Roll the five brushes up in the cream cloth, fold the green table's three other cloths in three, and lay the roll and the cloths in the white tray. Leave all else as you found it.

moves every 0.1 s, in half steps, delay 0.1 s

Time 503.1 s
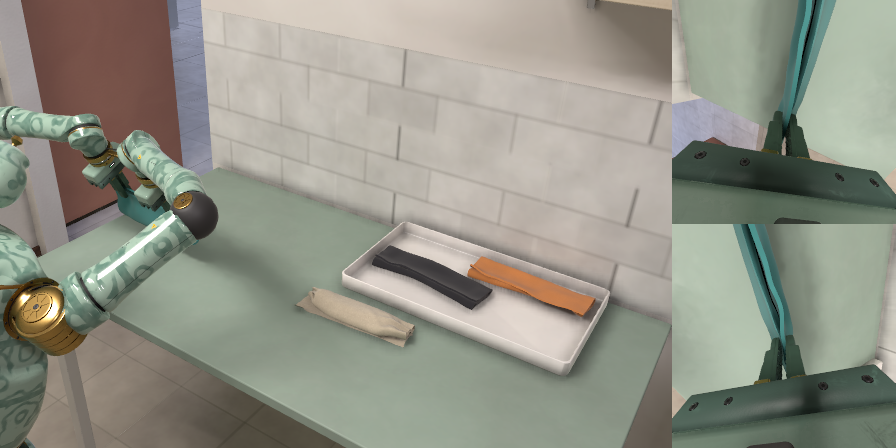C530 R413705615525591533554459573007e438660535 L377704639525591534446542427007e293660640

B507452500
B507448500
B508445500
B508443500
B509439500
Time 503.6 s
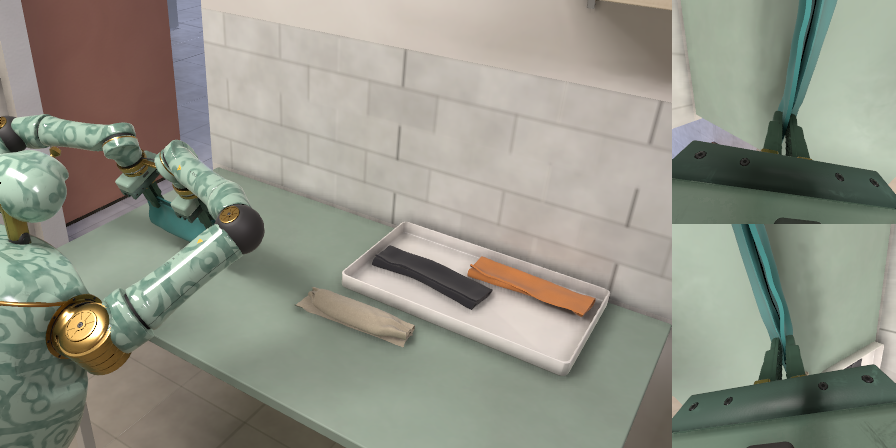C530 R437705602525591533554459573007e462660522 L401704626525591534446542427007e317660627

B509437500
B510433501
B510431500
B510429500
B510429500
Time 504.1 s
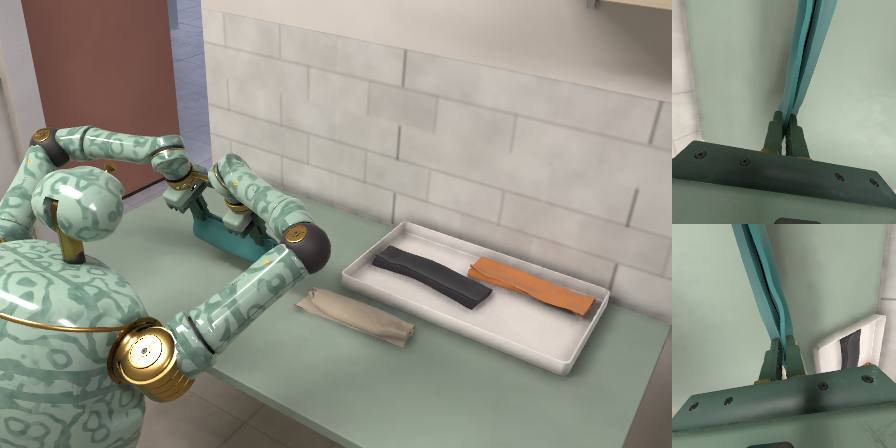C530 R468705585525591533554459574007e494660505 L432704609525591534446542427007e348660610

B510428500
B510427501
B511427500
B511426500
B510426500
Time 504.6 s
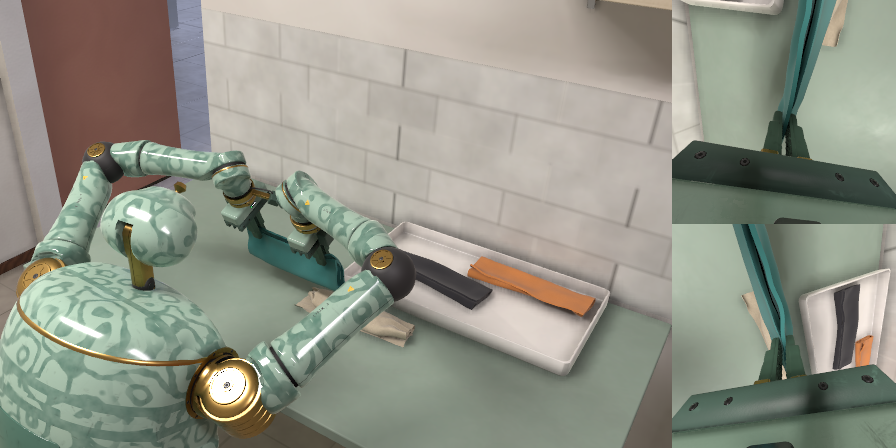C530 R507704564525591533554459574007e536660482 L471704588525591534446542427007e391660587

B510428500
B510429500
B510429500
B510431500
B510432501
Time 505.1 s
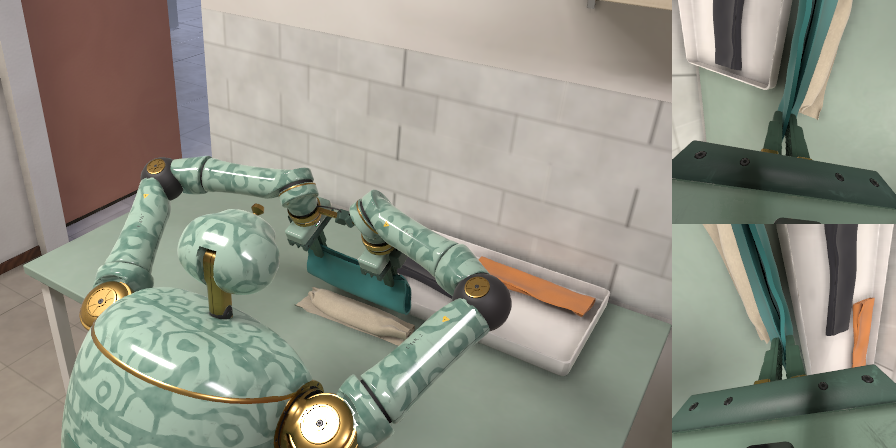C530 R539705546525591533554459574007e564660467 L503704571525591534446542427007e419660572

B509436500
B509438500
B509440500
B508443500
B507448500
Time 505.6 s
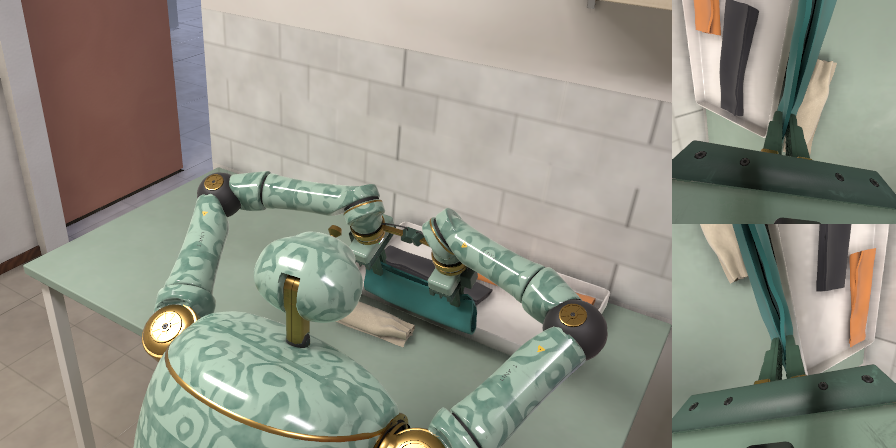C530 R570705530525591533554459574007e595660450 L534704554525591534446542427007e450660555

B507451500
B507455500
B506459500
B505463500
B505467500
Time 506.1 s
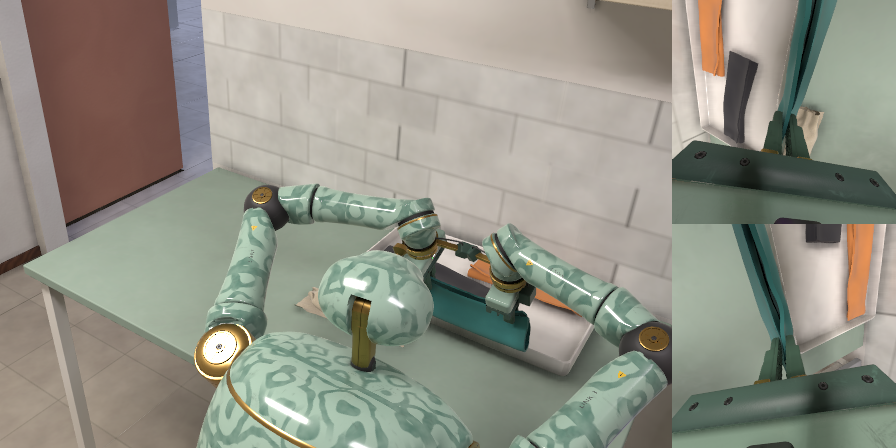C530 R593705517525591533554459574007e618660437 L557704541525591534446542427007e473660542

B504472500
B503476500
B503481500
B502487500
B501492500
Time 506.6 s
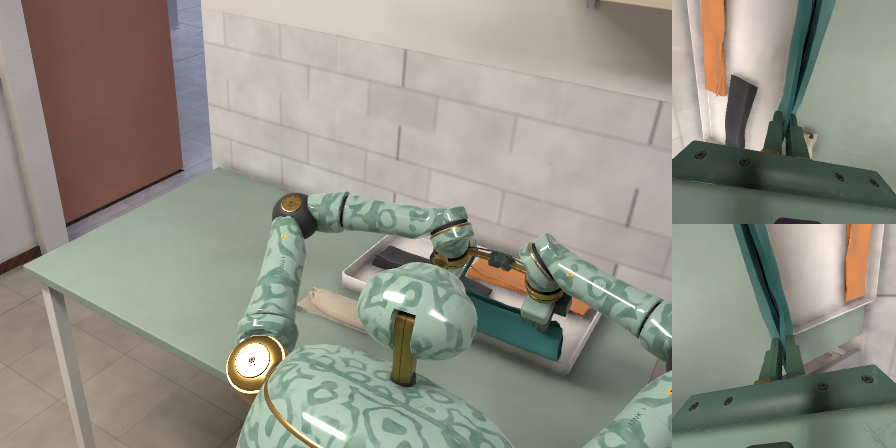C530 R607705509525591533554459574007e632660430 L571704534525591534446542427007e487660534

B500496500
hold
hold
hold
hold
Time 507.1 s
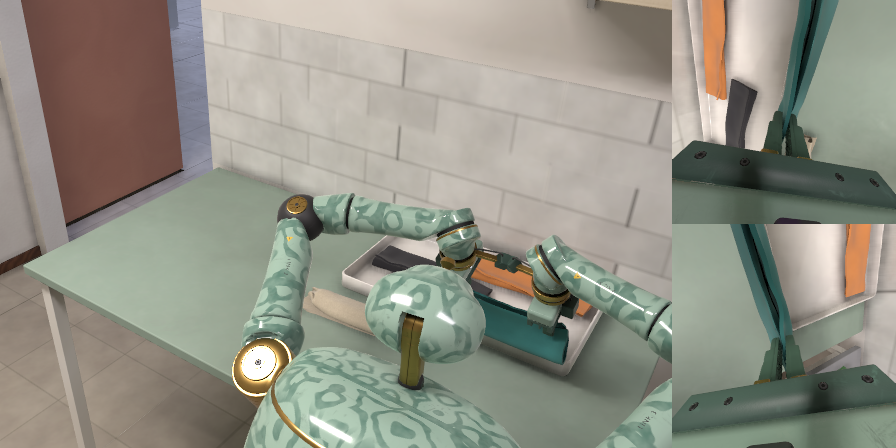C530 R608705509525591533554459574007e633660429 L572704533525591534446542427007e488660534

hold
R507498510 L509498512
R518498526501500498500 L518498526
R528500539504500498500 L528500539503500500500
R535500546505502496500 L536500549505502496500
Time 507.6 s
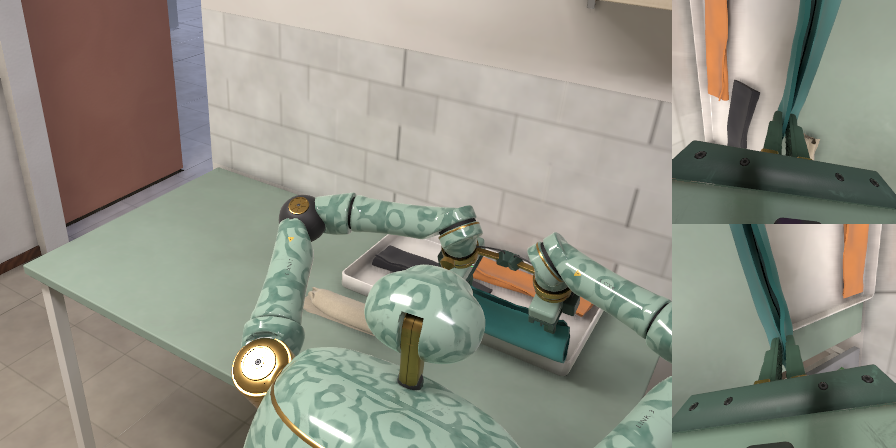C530 R610705511525591533553459574007e633661430 L574704536525591534446542427007e489660534

R537498550505502496500 L539500552
R538500553508500496500 L538500553505500496500
R539504552508500496500 L539502552506500495500
R540506550509502494500 L539508552509502494500
R535520546510502493500 L536520549510502493500
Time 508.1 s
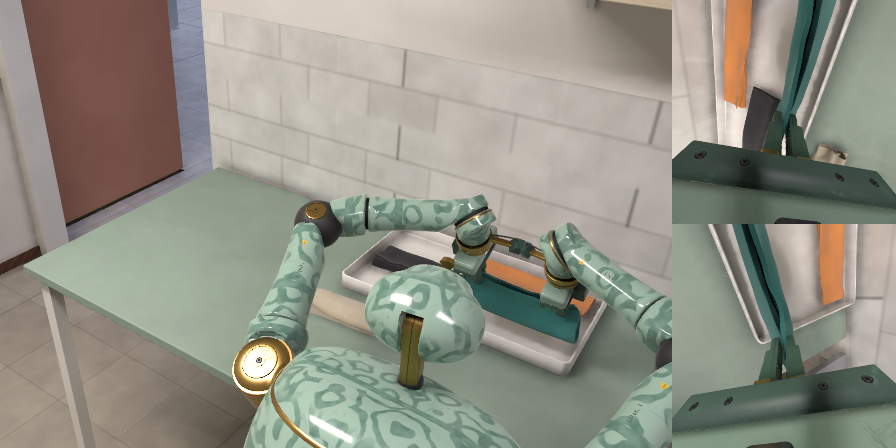C530 R620705525527589537553454571007e630664437 L584705550527589536447545428007e497663533

R532530541509500492500 L530532543510500493500
R524530531506500495500 L524530531508500493500
R516522519505500496500 L516520519506500495500
R506508509 L506508509
hold
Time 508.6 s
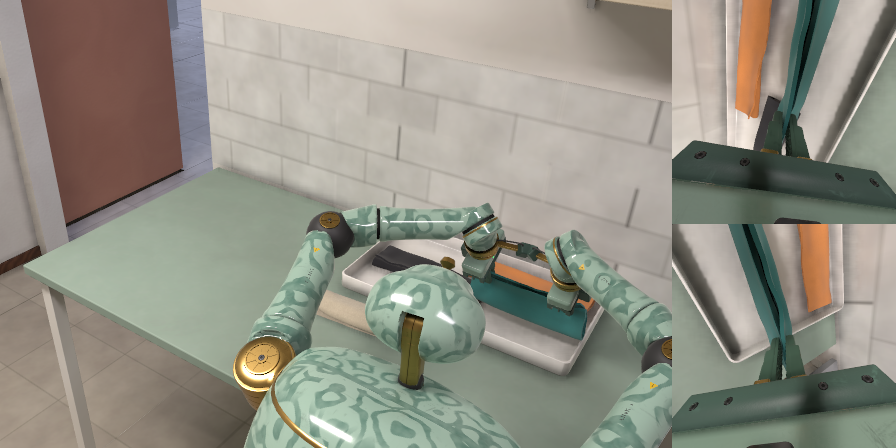C530 R627712535531585541551448568007e629671442 L592712560531585542449552432007e502670534

hold
hold
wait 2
R500498497
hold
hold
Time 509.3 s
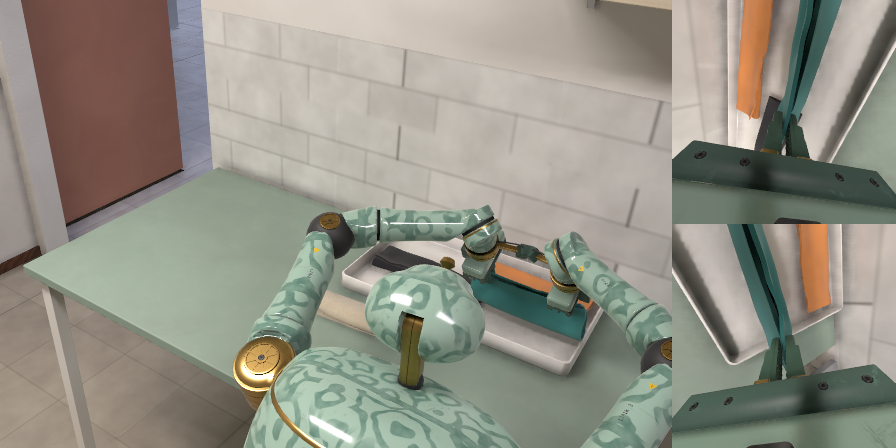C530 R628713536532585542551447568007e629671442 L592712561532585542449553432007e502670534

hold
R501498506501500498500 L499498504
R500498513 L499500512
R501502518 L500504517
R503506520503500500500 L501508518
R504516515 L504516515
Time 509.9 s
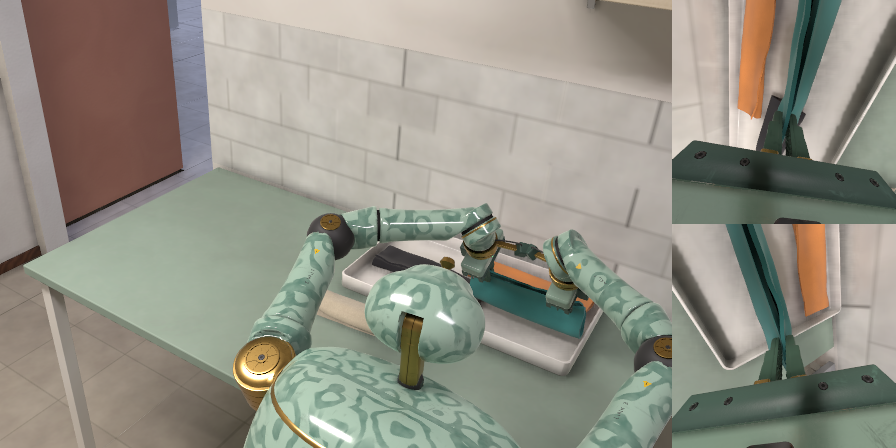C530 R628713539532585542551447568007e627672444 L592713563532585542449553432007e502671535

R504524511 L504524508
R504528505 L502526504
R500528500 L502528501
R498528496500500500500 L498528499500500500500
R498528493497500500500 L495528494499500502500
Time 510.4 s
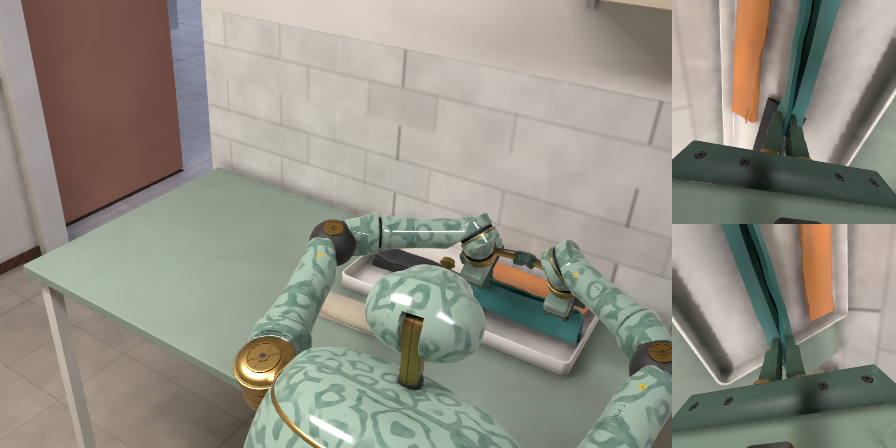C530 R629720541532585543551447568007e627676446 L593720565532585542449553432007e503675535

R494526491496500502500 L492526491498500503500
R490526487496500502500 L490526487496500502500
R488524483495500504500 L488524483496500502500
R487522480495500504500 L486522482495500504500
R484520478494500505500 L486520479494500505500
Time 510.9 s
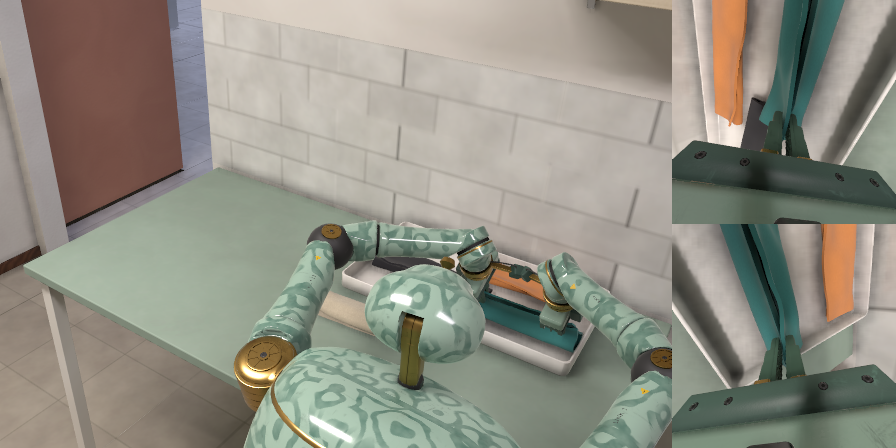C530 R627728538530587539552451570007e629679446 L591728562530587539448549430007e502678537

R484520478492500507500 L484520478492500507500
R484518478491500506500 L484518478491500506500
R482516477490500507500 L484516478490500507500
R484512481490500507500 L486510479492500507500
R490506487494500505500 L489506484494500505500
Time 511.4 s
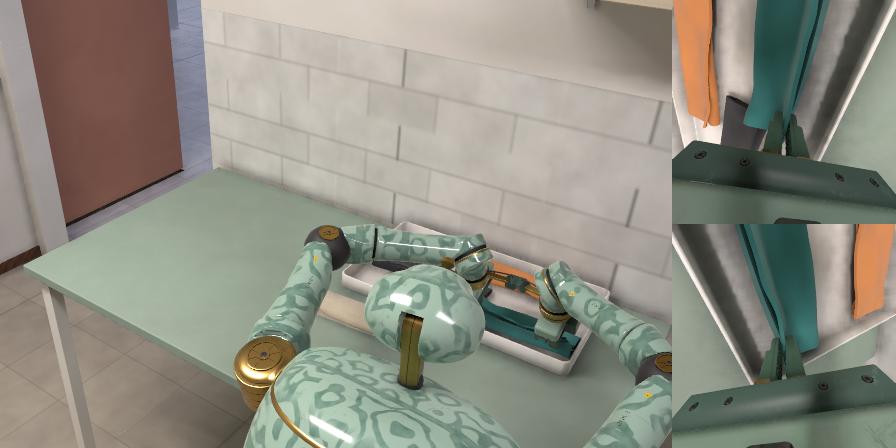C530 R622733532524591533555459573007e630681444 L587733557524592532445540427007e501679537

R493502492
R498500496499500502500
hold
L500500497499500502500
hold
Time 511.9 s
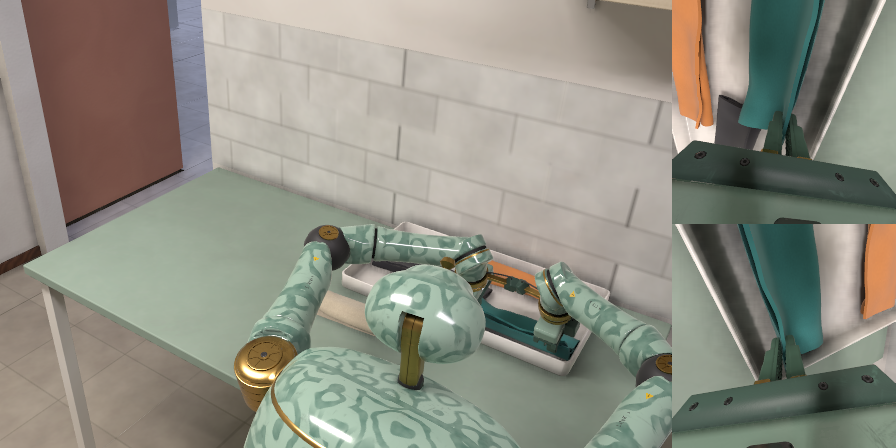C530 R621734531523592531555462574007e630681444 L586734556523592530445538426007e500679538

L498498499
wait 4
R498498499499500502507
R498498499500500500510 L498498499500502500505
R498498499498500499504
L500498497499500502507
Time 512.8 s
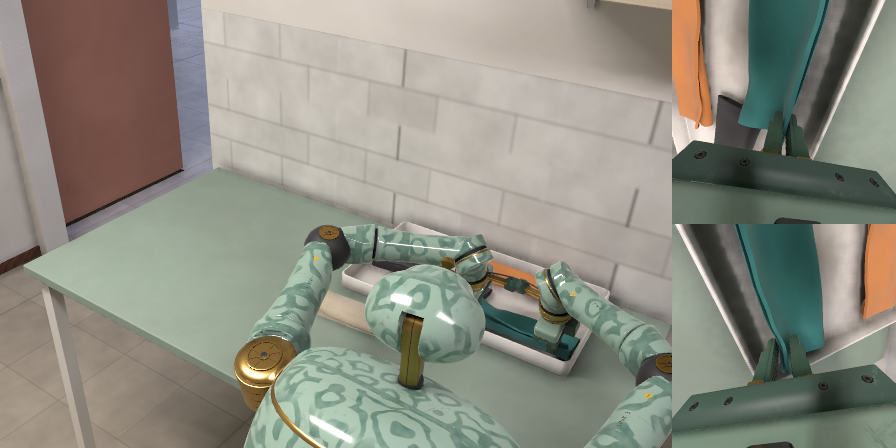C530 R621734531522593531556462574017e630681444 L586734556523593530444538426012e500679538

R498496499500500500506 L498496496
R498494496500500500508
R496490495 L495492496
R495486494 L495486494
R493480492 L494480491
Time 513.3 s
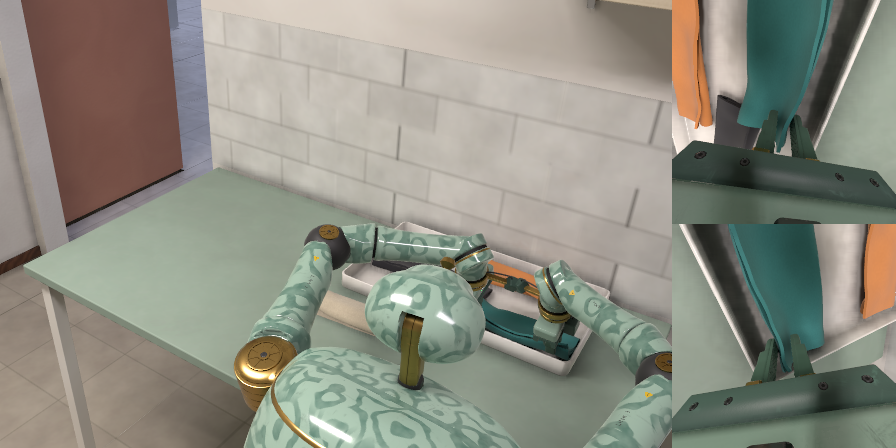C530 R621733531523593530555463574020e630680444 L585733555522593530444537426019e500678537

R491476488 L493474490500500500503
R490472487499500502500 L491472488497500500500
R490470487498500503506 L491470486497500500504
R489468484495500504500 L488466483496500502500
R487462480494500505511 L486462482494500505511
